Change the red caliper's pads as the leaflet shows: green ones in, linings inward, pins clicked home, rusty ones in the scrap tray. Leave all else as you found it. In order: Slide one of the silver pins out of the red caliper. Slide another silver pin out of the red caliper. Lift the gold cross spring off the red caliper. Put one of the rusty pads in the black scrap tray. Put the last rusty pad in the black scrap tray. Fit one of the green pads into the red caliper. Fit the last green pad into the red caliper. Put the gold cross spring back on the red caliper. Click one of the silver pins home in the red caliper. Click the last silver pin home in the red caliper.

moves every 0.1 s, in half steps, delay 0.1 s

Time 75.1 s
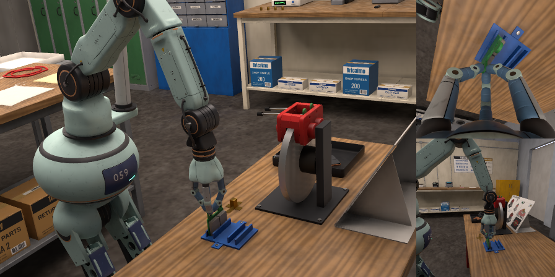C521 R487664548500600501583500445003t500489646i506505645m493505645e456525573

Rt500527481i471482472m529482473
R500494500t500526482
R500484500
R500472500
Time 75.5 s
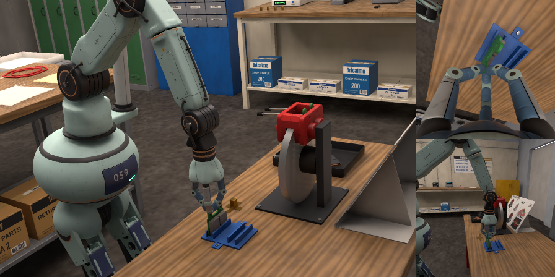C521 R487663548500600500583500445000t500490645i505505644m495505644e455524573

R500462500
R500462500
R500468500
R500480500
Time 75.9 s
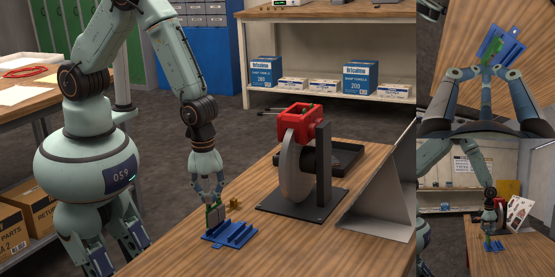C521 R487656548500600500583500445000t500490645i505505644m495505644e452519576

hold
R500498500
hold
hold
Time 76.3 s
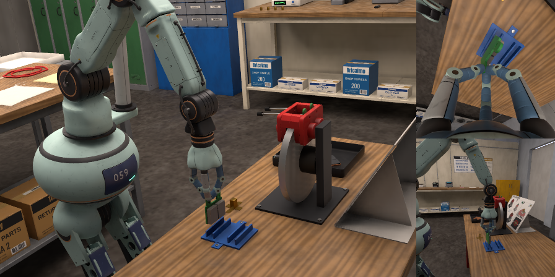C521 R487654548500600500583500445000t500490645i505505644m495505644e451518576

R508484504
R517466507
R529446511503500501500
R537432514504498501500
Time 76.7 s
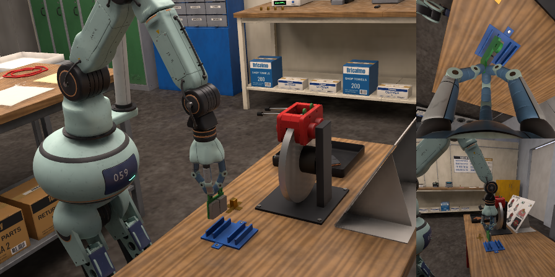C521 R491648549499600501583501445000t500490645i505505644m495505644e450515580

R542420517506500500500
R547412519507500502500
R551406518507500502500
R551406518
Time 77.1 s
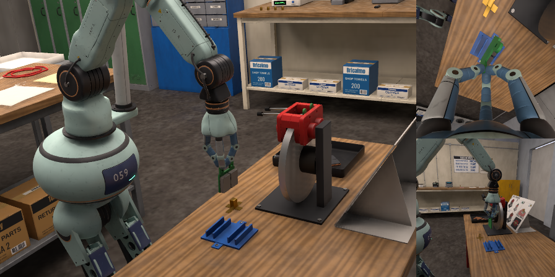C521 R501628553499600505583504445000t500490645i505505644m495505644e447510586

R549410519506500500500
R549410519507500502500
R552408520507500502500
R554410521506500500500
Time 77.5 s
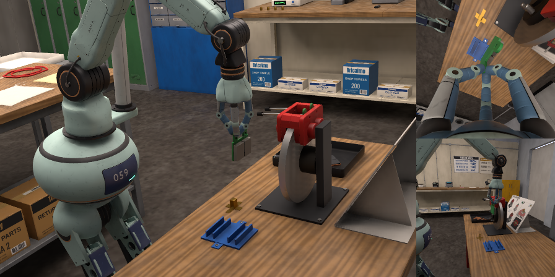C521 R512608558498600509583507445000t500490645i505505644m495505644e446508590

R557420529504500501500
R563428535505500502500
R573442544
R580458552504500501500
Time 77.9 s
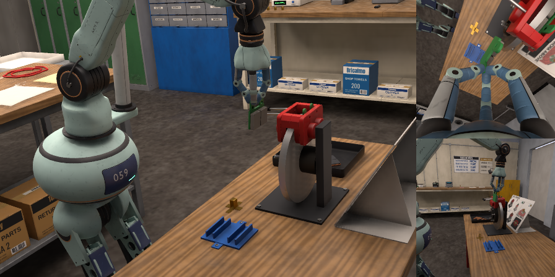C521 R526592565496599511583509445000t500490645i505505644m495505644e451510593

R582476558
R581490560
R573500557
R559504547
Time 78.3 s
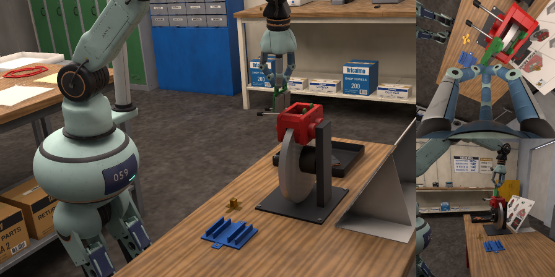C521 R541589577496599513583510445000t500490645i505505644m495505644e460517595

R539504533
R524502521
R512500509
hold
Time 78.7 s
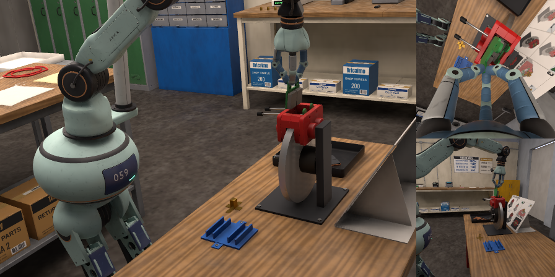C521 R549590583496599513583510445000t500490645i505505644m495505644e468524597

hold
hold
R500500500501500497500
R500504500501498497500
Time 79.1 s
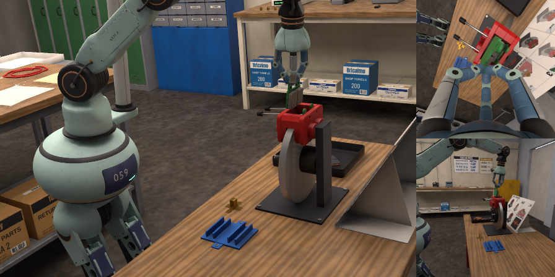C521 R550590583497599513583510445000t500490645i505505644m495505644e468524597

R499508498501496497500
R499510498
R500508500
R500508500
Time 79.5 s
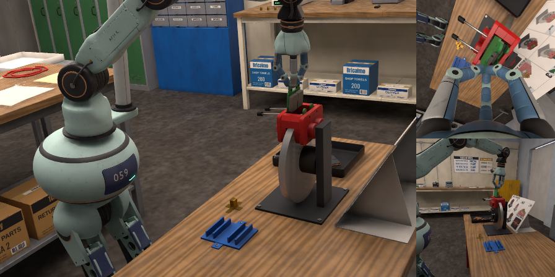C521 R550592583498599513584509447000t500490645i505505644m495505644e468524597

R500510500
R500510500
R498508501
R496508501
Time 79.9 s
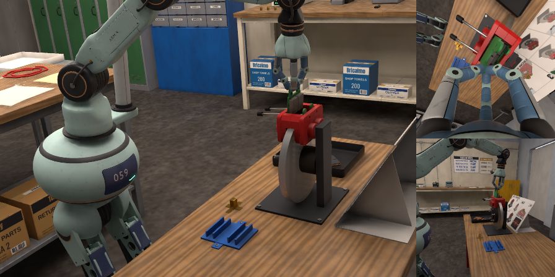C521 R550595583498599513584509447000t500490645i505505644m495505644e468524597

R495506504
R493506505
R493506505
R495506504
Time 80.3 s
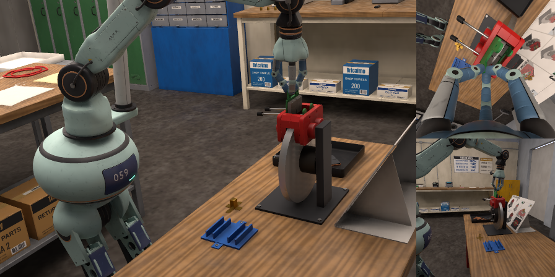C521 R548597584498599513584509447000t500490645i505505644m495505644e467522597

R495506504
R496508501
R498510501
R498510501
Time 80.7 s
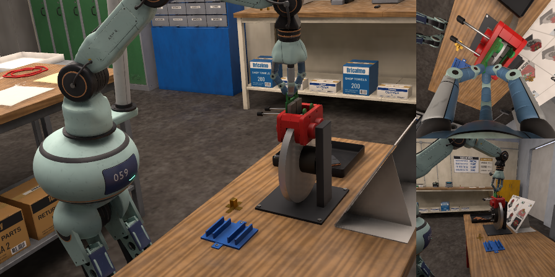C521 R548599584498599513584509447000t500490645i505505644m495505644e466522597

R498510501499500498500
R498510501499500496500
R496508501498500494500
R496508501495500493500
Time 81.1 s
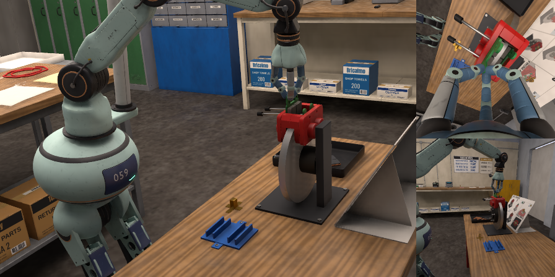C521 R548601584501599512584506447000t500490645i505505644m495505644e465521598

R499508503495500493500
R499508503496500495500
R498508501497500497500
R498508501
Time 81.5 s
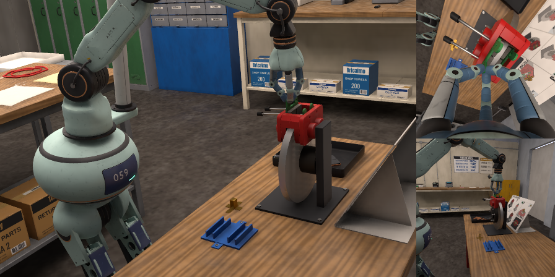C521 R547604585504600509584501447000t500490645i505505644m495505644e463519599

R500508500499500498500
R499510498
R499508498
R500508500
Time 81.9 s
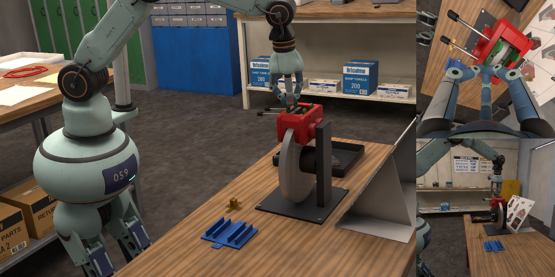C521 R547606585505600508584500447000t500490645i505505644m495505644e464519599

R500508500
R500510500
R500510500
R498510501
